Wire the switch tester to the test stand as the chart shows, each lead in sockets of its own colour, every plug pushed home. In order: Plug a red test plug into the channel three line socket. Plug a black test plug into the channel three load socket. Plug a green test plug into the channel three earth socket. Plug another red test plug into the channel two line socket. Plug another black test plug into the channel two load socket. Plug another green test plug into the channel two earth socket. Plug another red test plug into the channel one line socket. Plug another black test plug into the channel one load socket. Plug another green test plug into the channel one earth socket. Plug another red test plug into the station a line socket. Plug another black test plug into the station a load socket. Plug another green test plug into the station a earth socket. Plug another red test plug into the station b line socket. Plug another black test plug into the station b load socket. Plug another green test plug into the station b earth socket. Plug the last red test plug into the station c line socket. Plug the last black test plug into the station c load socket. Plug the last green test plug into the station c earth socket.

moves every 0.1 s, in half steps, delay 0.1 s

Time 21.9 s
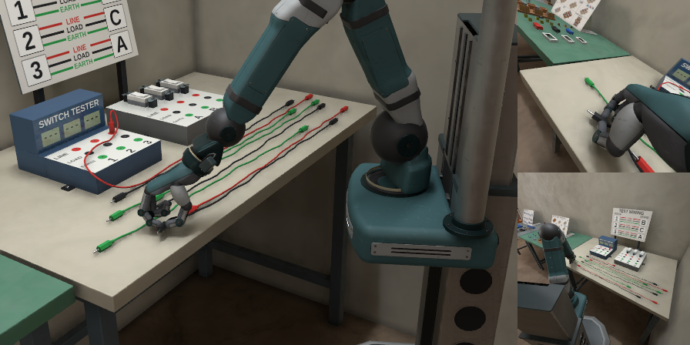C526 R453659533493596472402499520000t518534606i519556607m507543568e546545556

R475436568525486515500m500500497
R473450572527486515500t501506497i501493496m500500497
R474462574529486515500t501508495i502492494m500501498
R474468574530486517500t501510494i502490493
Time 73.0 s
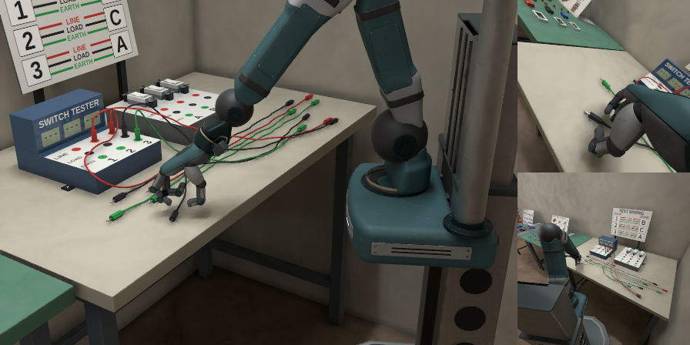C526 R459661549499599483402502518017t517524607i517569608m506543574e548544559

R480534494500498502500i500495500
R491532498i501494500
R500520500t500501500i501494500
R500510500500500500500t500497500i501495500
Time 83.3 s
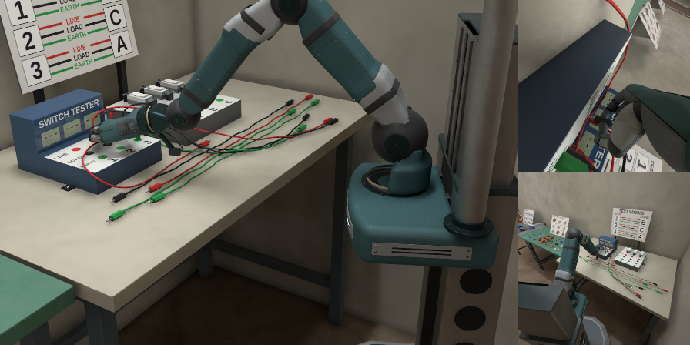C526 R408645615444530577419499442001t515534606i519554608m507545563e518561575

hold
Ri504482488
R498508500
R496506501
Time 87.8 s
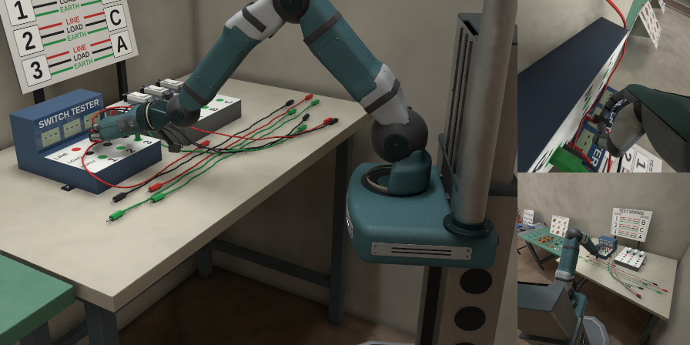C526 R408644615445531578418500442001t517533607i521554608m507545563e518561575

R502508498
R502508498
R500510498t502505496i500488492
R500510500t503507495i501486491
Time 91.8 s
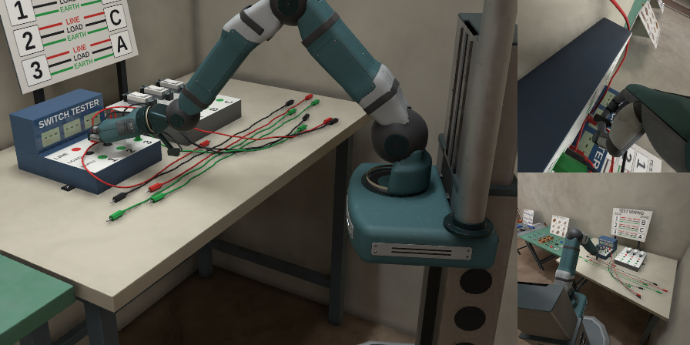C526 R408645615444530578419498442001t518534606i519554609m507545563e517561576

R498506502
R495506505
R495502505
R496492503
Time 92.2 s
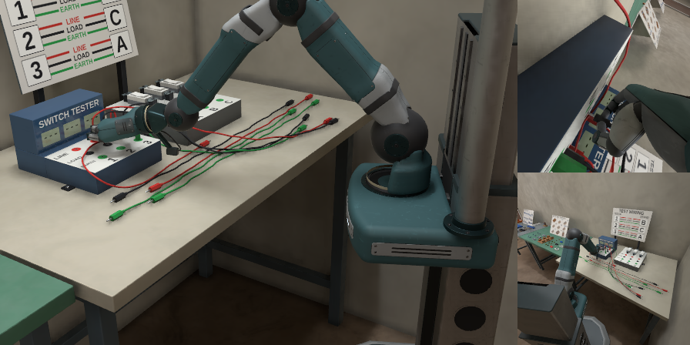C526 R407645616445530578418499442001t518534606i519554608m507545563e517562576

R498482502
R500484500t500511493i503483488
Rt500507496i502487492m500500499
R500500500t500503498i502490494
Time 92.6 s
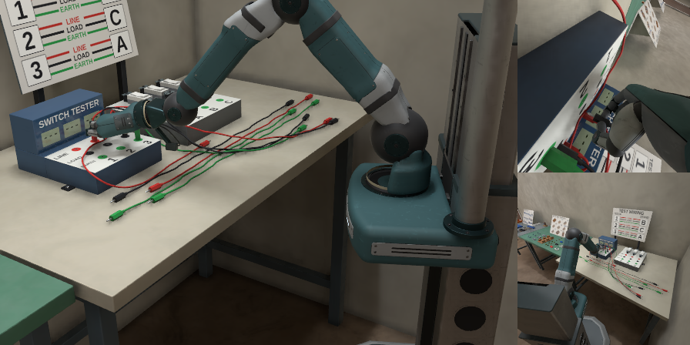C526 R407642616445530578418499442001t518534606i519554608m507545563e519561575

Ri502489493
Rt500503497
Rm500500501
hold
R498500502
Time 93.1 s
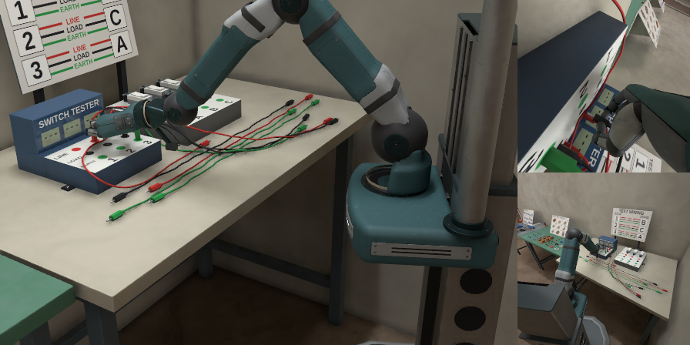C526 R407642616445530578418499442002t518533607i519554608m507545562e519561575

hold
R500500500
hold
hold
R500482500
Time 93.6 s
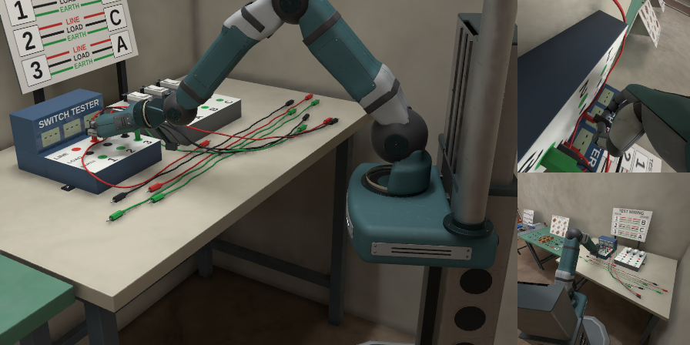C526 R406642616445530578418499442002t518533607i519554608m507545563e518561575

R502466498498500500500
R516460487485502499500
R530466476473504495500
R535476471466506494500
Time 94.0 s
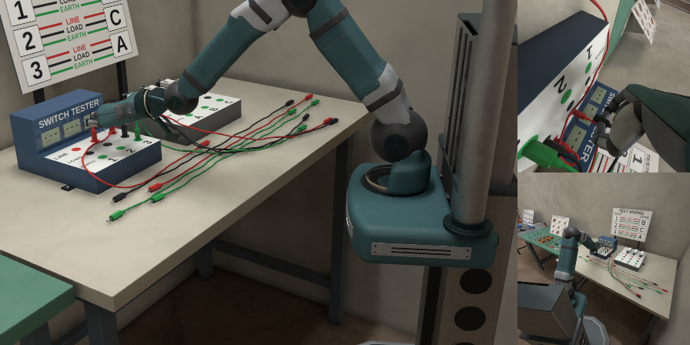C526 R410635613447539575417494444002t518533607i519554608m507545563e525555573

R537486470464508495500t499505496i502488493
R537494470464510495500t500507495i503487491
R537496470466510494500t499505496i502488493
R537500470466510492500t499504496i501489493
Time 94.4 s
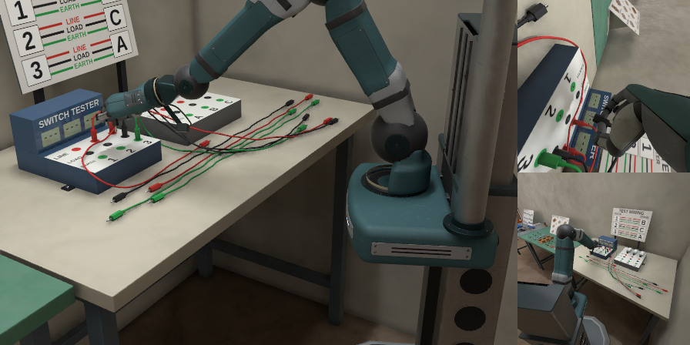C526 R418634606453559565413484453002t517533607i519554608m507545563e534550570

R537502470466512492500t500505496i502488493
R535502471466512492500
R535504471466514492500t501503497i501489494
R537506470468514492500
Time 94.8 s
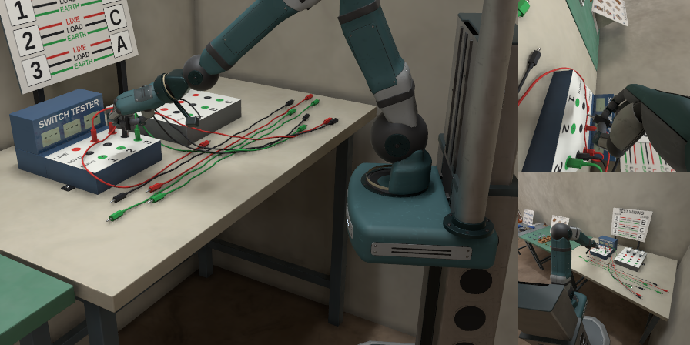C526 R427635599462577552408478467002t517533607i519554608m507545563e541547567

R537508470468514492500i502489493
R535508471468516492500
R535512473468518492500
R537514472470518492500
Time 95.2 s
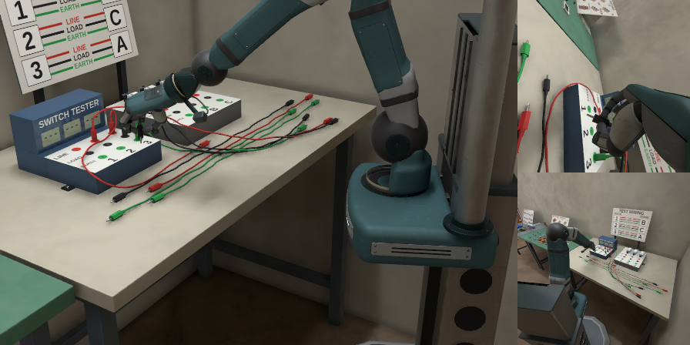C526 R435638592472589535404477484002t517533607i521554608m507545563e547544566

R537514470470518492500
R537516470470518492500
R537518470472520491500
R539522470471520489500
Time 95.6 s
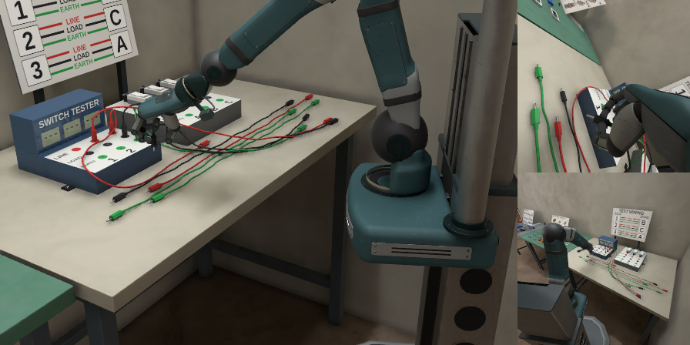C526 R444642585482597517402481503002t517533607i521554608m507545563e551543564

R539524468471520489500
R537530468471522489500
R537536470473522489500
R539546470473522489500
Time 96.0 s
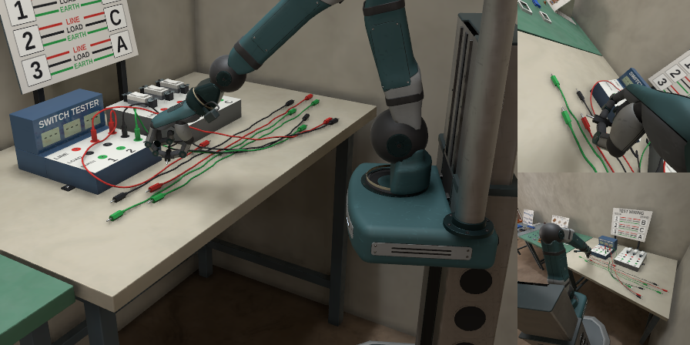C526 R453648577491600498403491522002t517533607i521554608m507545563e553543563

R537554468475522489500
R528562464482514491500
R515566454489504494500
R501548431495490497500
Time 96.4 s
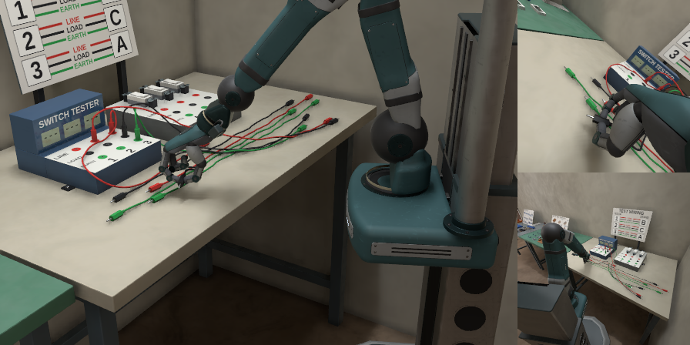C526 R459662568496599485406501533002t517533607i521554608m507545563e548544563

R490526410498480498500
R489512411500478500500t502506496i501488493
R489508425500482500500t502508495i501487491
R493504454500490500500t502510494i502485490
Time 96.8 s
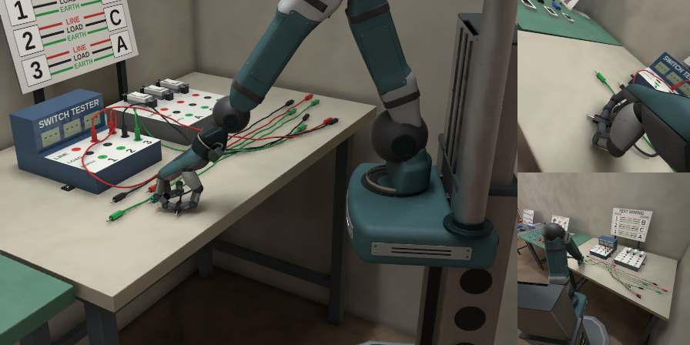C526 R457666551499599484402502519002t518533607i519554608m507545563e542546559

Rt502512492i504484489
R501498494t501511493i503485490
Rt501506496i503488493m500500499
Rt500504497i502490494
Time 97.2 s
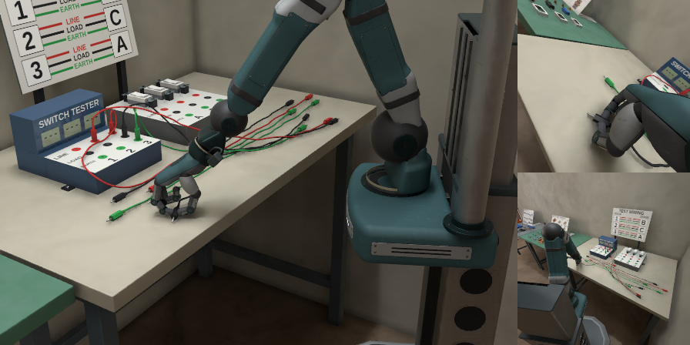C526 R457666549500599484402502517001t518533607i519554608m507545563e542546559

R500500498500500500500
hold
R500500498
hold
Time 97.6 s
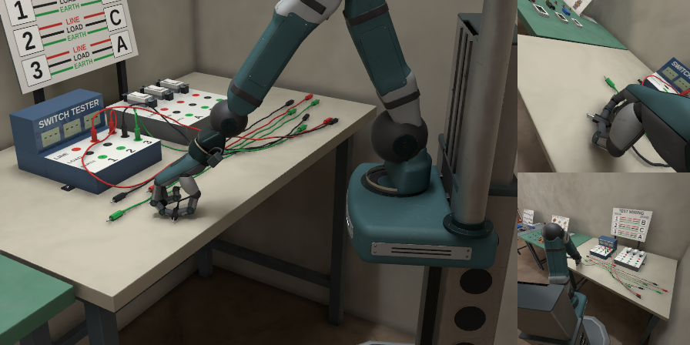C526 R457666549500599484401502517002t518533607i520554608m507545562e542546559

hold
R500500500500500502500t501503497i501492495m500500501
R500500502t500501499i500497499m500500501
Rt500499500i500501500m500500499
Rt500496500i499503500m500500499
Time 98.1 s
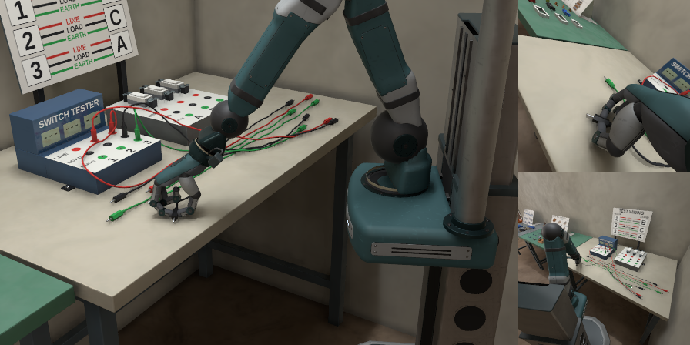C526 R457666549499599484401502517002t518533607i521555609m507545563e542546559

R500496500t500495499i500504499
R500492500t499488498i499517498m500499505
R500484500t499489500i497515498m500500507
R502476502t499496500i497510499m500499510
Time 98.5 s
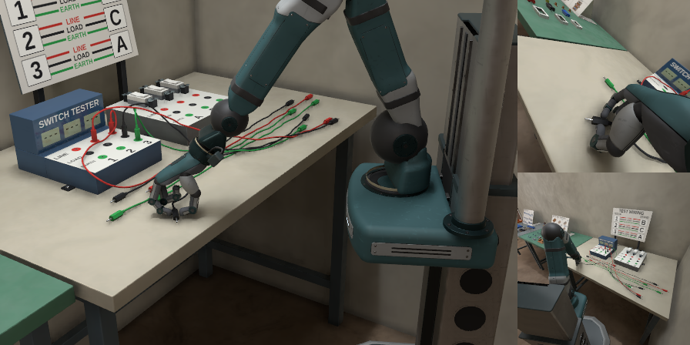C526 R457665549499599484401502517016t517524606i520565608m507544564e544545559

R515476503500502500500t500501500i498502500
R526484507m499499505
R518492507m499500503
hold
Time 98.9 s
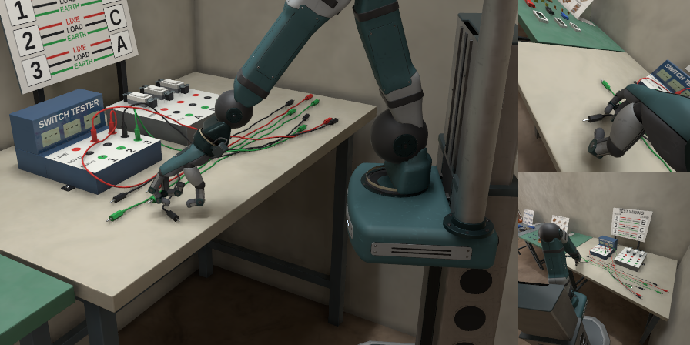C526 R460660550498599484402501518020t517523606i517571607m506543573e549544559

R500500500m500500501
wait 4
R500500502
hold
hold
hold
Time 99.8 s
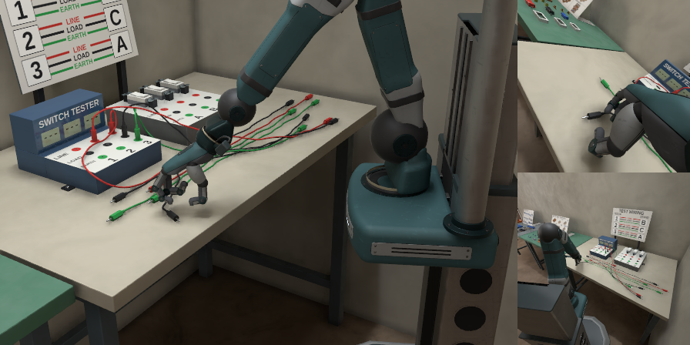C526 R460660550499599484402502518019t517523606i517571607m506544574e550544559

R495498497509488502500
R489498496517476503500
R487498496519472504500
R487498494519472504500
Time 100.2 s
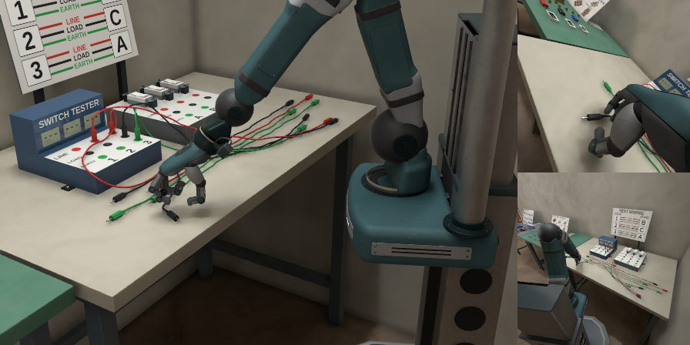C526 R459660550498600494400499504019t517523606i517571607m506544574e548544559

R487498494519472504500
R487500496519474504500
R487504496519474504500
R489508494517476505500
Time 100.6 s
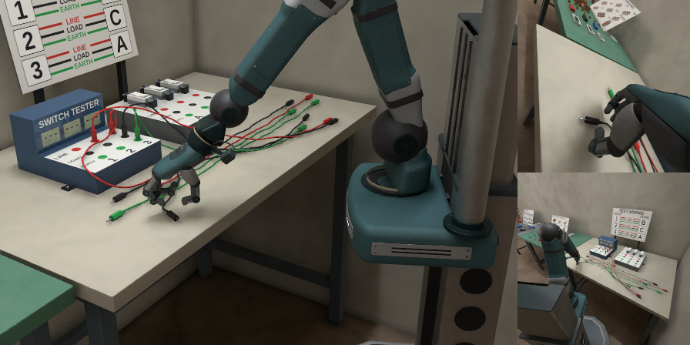C526 R455660550495600508402497482019t517523606i517571607m506544574e546545558

R493506495511484502500
hold
hold
R502514500t500505500i500495500
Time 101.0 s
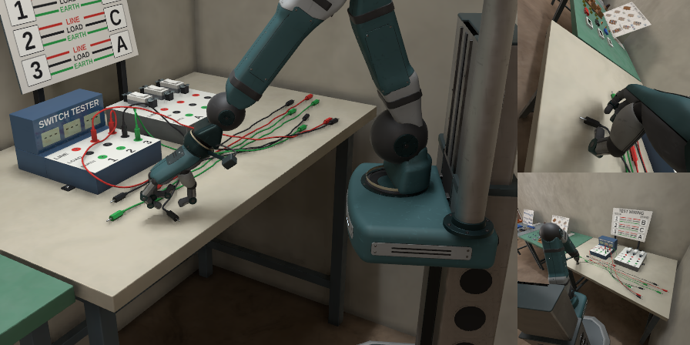C526 R454661549493599513403497475019t517523606i517571607m506544574e545545558

R502526502
R500530502i500495500
R500526500500500500500t501502500i501495500
R500516500i501495500
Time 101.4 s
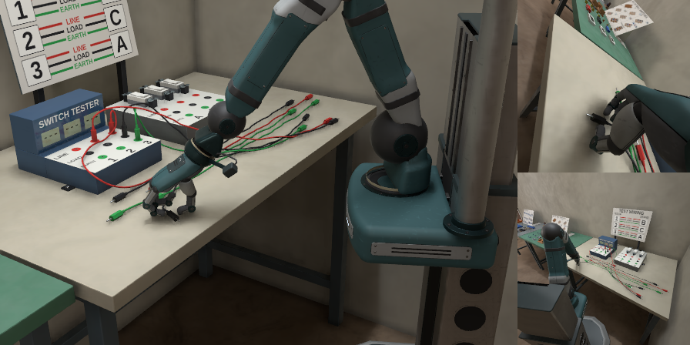C526 R455667550494599513403497475011t517528606i518565607m506543574e540547558

R500506500t501501500i501495500
Rt501503501i500496501
Rt501504501i500496501
Rt500504501i500496501
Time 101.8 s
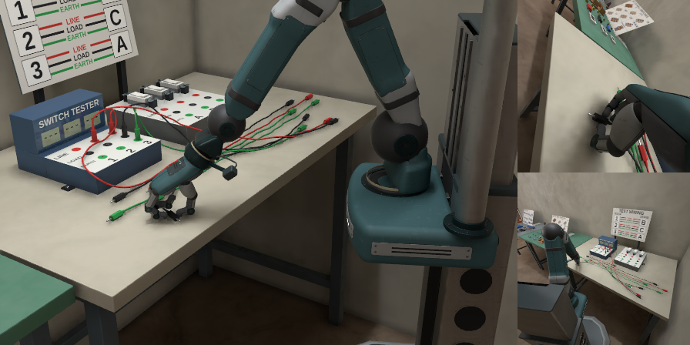C526 R455667549493599512403497475007t517530606i518560607m506543574e540547558

Rt500504500i500496500
Rt500501499i500498499
Rt501506497i501494497m500500498
Rt502510495i502490495m500500497
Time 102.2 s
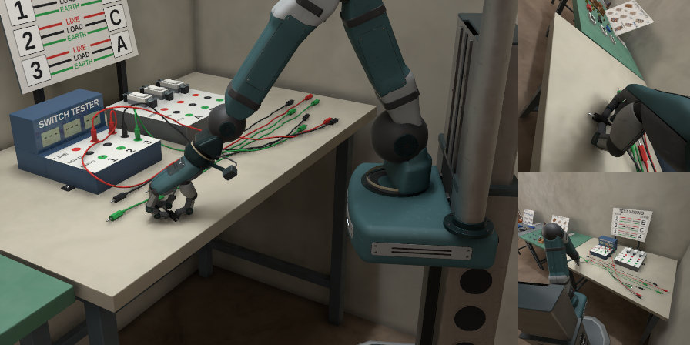C526 R454667549493599512403497475004t517532606i518558607m506543574e540547558

Rt502511495i502490495m500500497
Rt501511495i502488494m500500497
R502502502t501512495i503487494m500500497
R499478506502500500500t501515493i503484491m500500497
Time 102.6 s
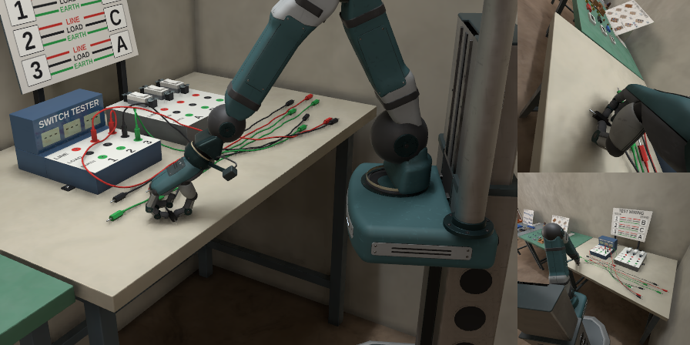C526 R454667549493599512403496475001t518534605i518558607m506543570e540547558

R493444514505498503500m500500497
R481422530510494508500t501515492i504484490m500500497
R470418547515492513500t500511495i502487493m500500497
R459430559520490517500t500507497i502491495m500500497
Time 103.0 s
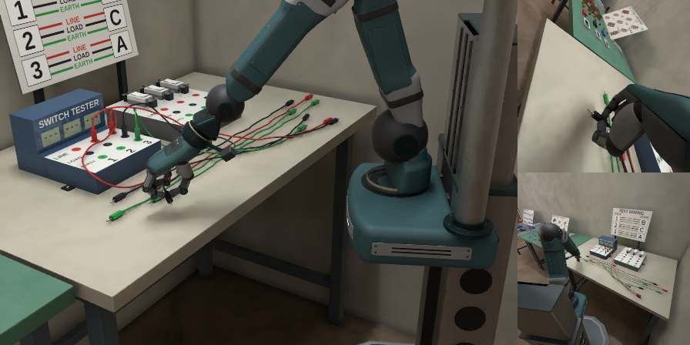C526 R450652556487597519404493471000t518535606i519557608m506544566e549544559

R454442568524490520500i502492495m500500497
R453454572528490519500t500508496i500490494m500501498
R452464575530490519500t500510495i500489493
R452474575530490519500t501512493i502487491m500501499
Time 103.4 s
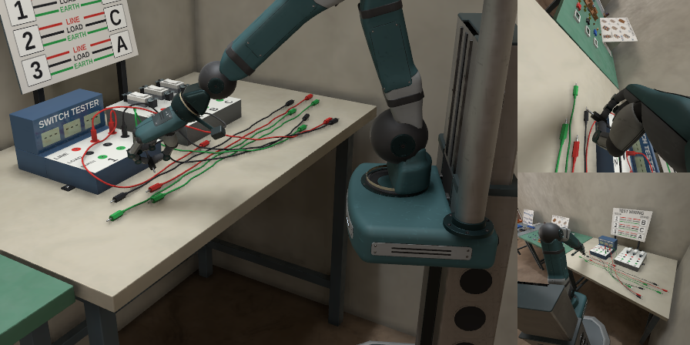C526 R440641571472589536409486461001t518534606i518556608m506544563e550544562

R453480572532490518500t501514492i503486490
R455484572532492518500t502516491i504484489
R455488572534492516500t502517491i504483488
R455494570533492514500
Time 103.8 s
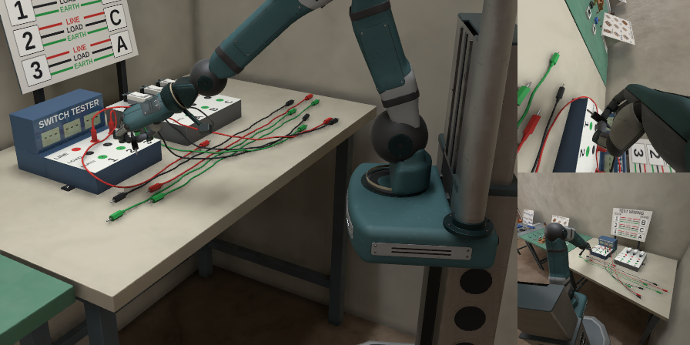C526 R429637587458574553413486452001t518535606i519556608m506545562e543546565

R454498568533494514500
R456500568533494514500
R456504568535496513500
R456510566535496511500
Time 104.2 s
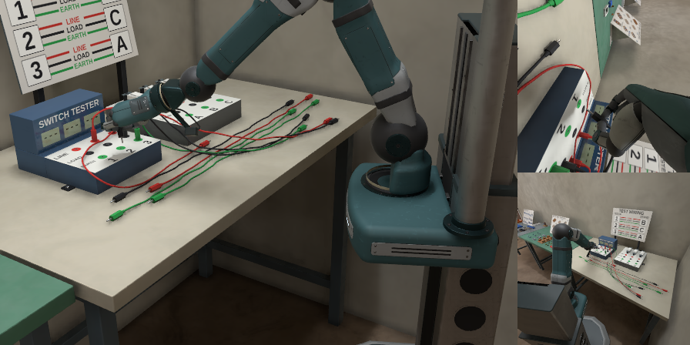C526 R418636602450553568417491445001t518535606i518556608m506545562e533550569

R456514566534496510500
R462522556533498510500
R470532545526498507500
R483524526515500505500
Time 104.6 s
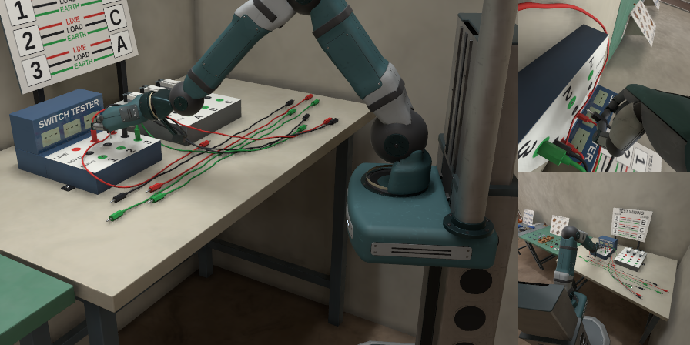C526 R410640615446533577418499443001t518535606i518556608m506545562e522558574

R494510509
Rt501513493i503486490
Rt500509495i502489493m500501499
Rt500506497i502492495
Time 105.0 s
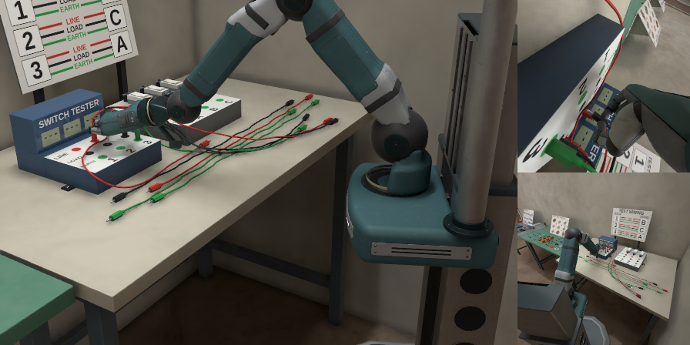C526 R409641616445531578418500443001t518535606i519556608m506545562e520559575

R502502500
R502506500i502492494m500500501
R500508498
R500508498
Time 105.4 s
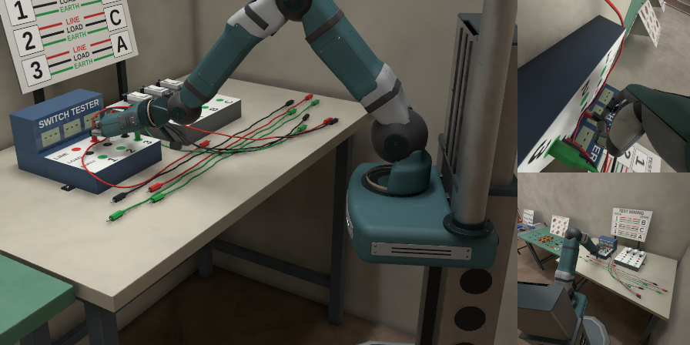C526 R409642616445531578418500443002t518534606i519556608m506546562e520559575

R500508498
R502510498
R501508496500500500500
R501508494t500507497i501491495
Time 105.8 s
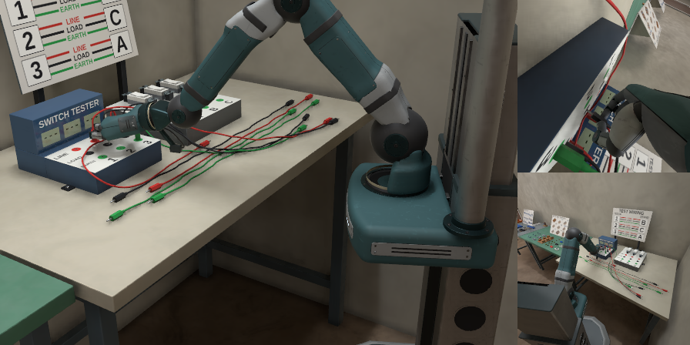C526 R409644615445531578418499442002t517534606i519556608m506546563e519560575

R503510493500498498500t501509495i501489493
R503510493t502512494i502488492
R501510496t503513493i502486490
R502508498t504515492i500485489
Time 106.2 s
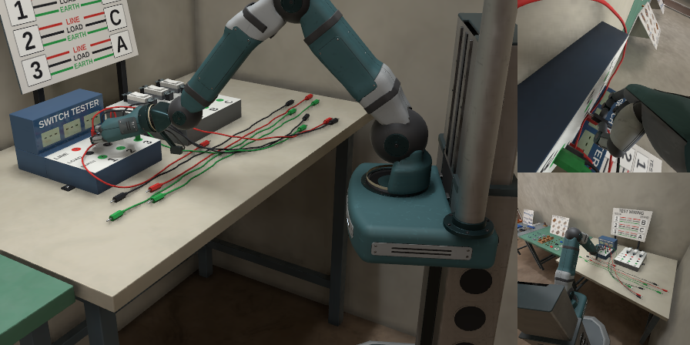C526 R409644614445531577419500442001t515534606i520556608m506546563e519560575

Rt505517491i502484488
hold
hold
R498504502500500500500
R499502504
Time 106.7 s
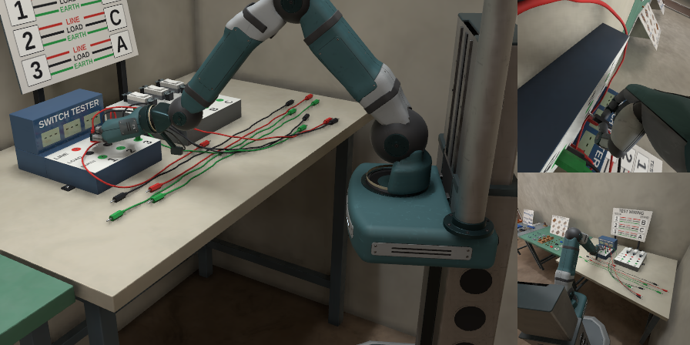C526 R409645614445531577419500442001t514534606i519556608m506546563e519560575

R499500506
R498498509500502500500
R497490507t506514492i503486490
R498480502t505510495i502490493m500500499
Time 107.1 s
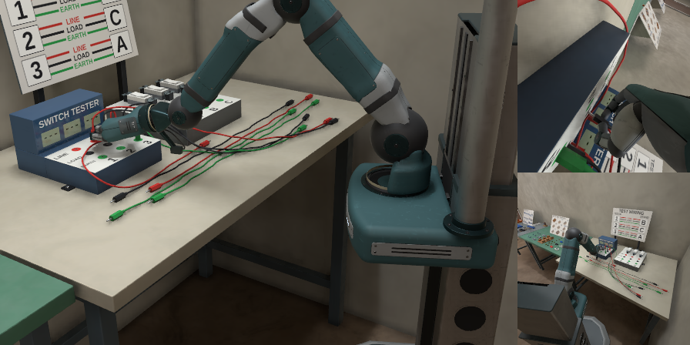C526 R409644616445531578418500442002t515534607i519556608m506546563e519560575

R502480500t504507496i502492495
hold
hold
hold
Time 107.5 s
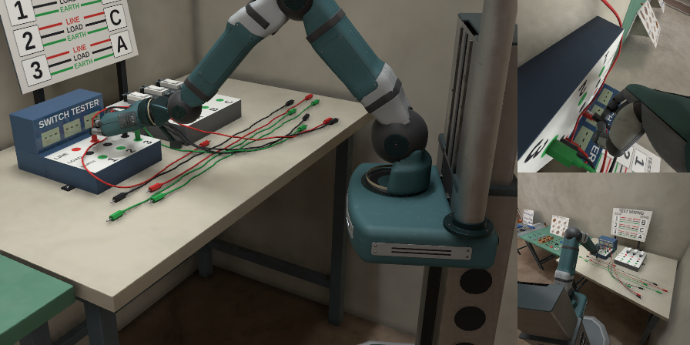C526 R409641616445531578418500442002t518534607i520556608m506546562e521559575

hold
R496504501
R492506502
R494508501
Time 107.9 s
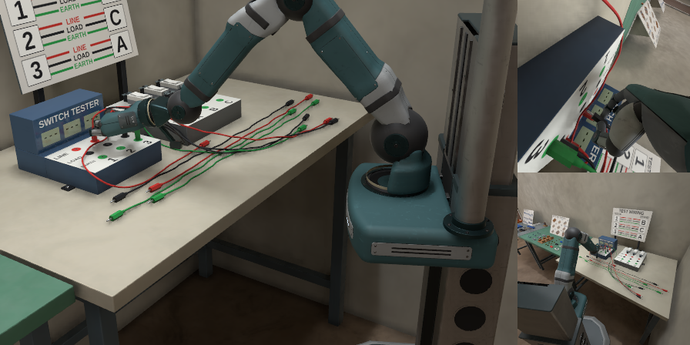C526 R409642616445531578418500442002t518534607i520556608m506546562e520560575

R500510498
R502510498
R502510498500500500500
R502506498
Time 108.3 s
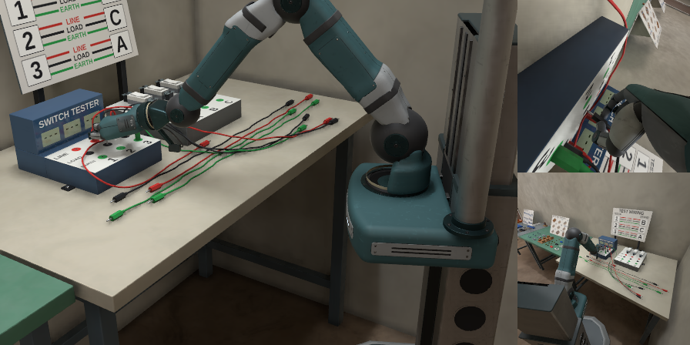C526 R408644616445531578418500442002t518534607i520556608m506546562e519560575

R501506496
R501506494500498500500
R503508493t502509496i500491495m500500501
Rt503511495i501490494
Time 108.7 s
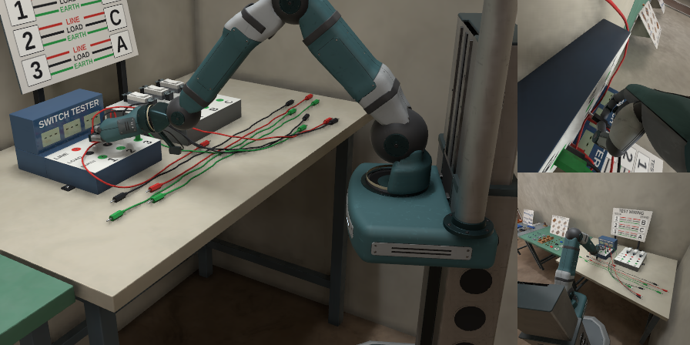C526 R408645615445531577419500442002t517534607i520556608m506546562e518561575

Rt503512493i502488492
R500504498t503514492i503487491
Rt503516491i502485489
Rt504518490i503484489
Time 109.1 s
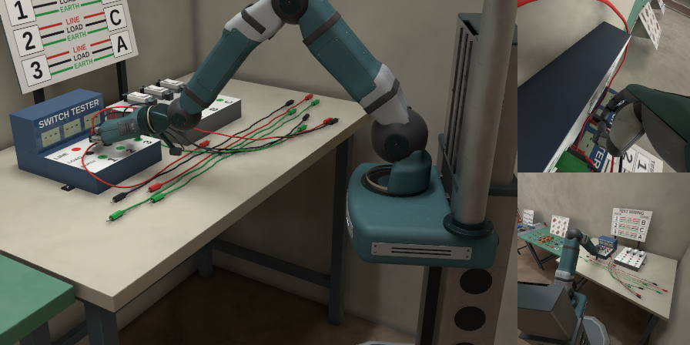C526 R409645615445531577419500442002t517534607i519556608m506546563e518561575

hold
R498504498t504519489i504484488
R498512498i504483487
R500520500498500498500t504519488
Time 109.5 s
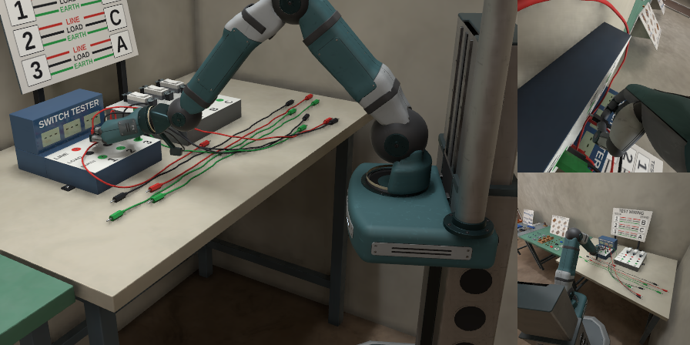C526 R409645614445531577419500442002t517534607i519556608m506546563e518561575

R500520500497500496500
R500524500497500496500
R500528500
R498530500498500498500
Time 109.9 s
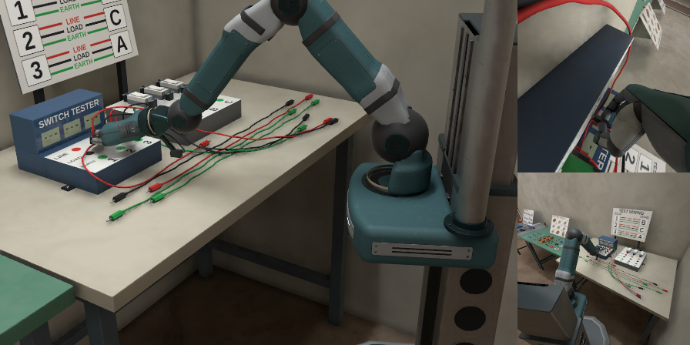C526 R409648614445532577419500442001t516534606i519556608m506546563e517562576

R498524500
hold
hold
hold
R498510500t503510495i502490494
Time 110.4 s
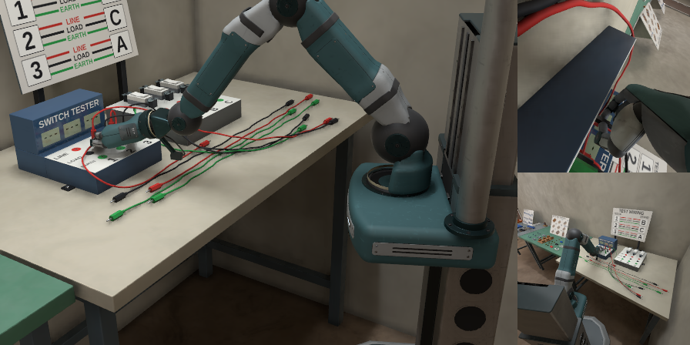C526 R409648614445532577418500442001t515535606i519556608m506546563e517562576

R498500500t501500500i500499500
R498498500t500498500i500502500
R498498500t500495500i500504500
R500498498t499490500i498513499m500499503
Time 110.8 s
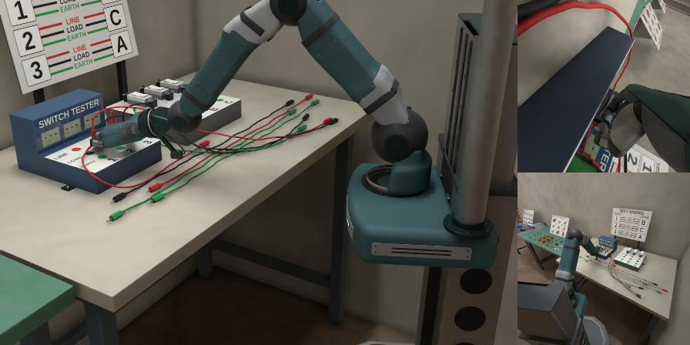C526 R409648614445533577419500442003t515533606i518557608m506546563e517562575

R505496493t500487500i498514499m500498507
R515488481500498500500t501491501m500498507
R522480469498496500500t502498500i500504500m500499507
R528470456485498499500m500500505
